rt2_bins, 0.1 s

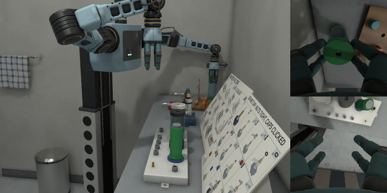R 352 -301 351, -1 0 -100, 45 -89 0, 56, tips 19 -36 131, 19 36 131, -19 36 131, -19 -36 131. L 427 629 139, 0 0 -100, 26 -97 0, 45, tips 19 30 131, 19 -31 131, -19 -32 131, -19 32 131. Base. Camera 712 -1164 464, -40 88 -24, 91 41 0

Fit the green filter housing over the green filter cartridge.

0 128 128 128 128 128 128 125 128 128 128 128 128 128 128 128 128 128 128 128 128 128 128 128 128 128 192 128 133 128 128 124 128 128 124 128 128 132 128 128 128 128
